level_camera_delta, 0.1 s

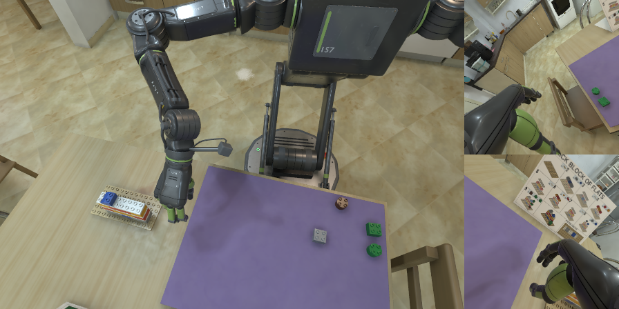R -123 630 244, 1 100 -1, -27 -1 -96, 39, tips 15 20 125, 24 74 126, 6 74 126, -10 40 66, -21 39 60. L 547 433 240, 0 100 0, 11 0 99, 96, tips 15 12 123, 21 -106 124, 4 -106 125, -13 -107 122, -28 -104 102. Base. Camera 738, -1 85 53, 100 1 0

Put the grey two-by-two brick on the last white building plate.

R553506494500500500501t500500500i500501500m500500500r500500500l500500500 L500500500
